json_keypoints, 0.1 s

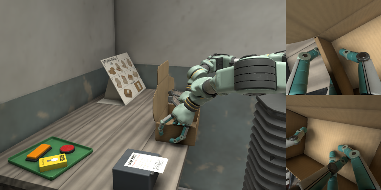R 546 -14 849, 26 43 -87, -36 -79 -50, 31, tips 0 34 130, 15 14 152, -14 5 155. L 594 130 854, 53 -5 -85, -11 -99 0, 39, tips 0 27 146, 25 -14 146, -24 -14 146. Base. Camera 534 1005 1286, 18 -94 -29, -98 -19 0
{"right": {"points": [514.6, -65.2, 952.6, 554.8, 6.2, 861.4, 536.8, -33.8, 836.2], "thumb": [0.0, 34.0, 129.8], "index": [15.4, 13.8, 152.1], "middle": [-14.4, 4.9, 155.4]}, "left": {"points": [530.2, 136.4, 956.2, 590.4, 100.5, 854.4, 596.6, 159.4, 854.5], "thumb": [0.0, 26.5, 146.2], "index": [24.8, -14.2, 146.5], "middle": [-23.8, -14.0, 146.0]}, "base": [0.0, 0.0, 0.000]}

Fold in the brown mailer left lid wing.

{"right": {"points": [514.9, -64.9, 937.1, 557.9, 13.7, 849.8, 531.8, -42.3, 815.2], "thumb": [0.0, 33.4, 130.2], "index": [24.6, 29.9, 154.5], "middle": [-29.1, 17.0, 157.4]}, "left": {"points": [531.2, 136.1, 957.7, 591.2, 100.8, 855.7, 597.3, 158.6, 855.9], "thumb": [0.0, 27.3, 145.3], "index": [24.1, -13.8, 146.5], "middle": [-23.7, -13.7, 146.1]}, "base": [-0.1, 0.1, 0.000]}
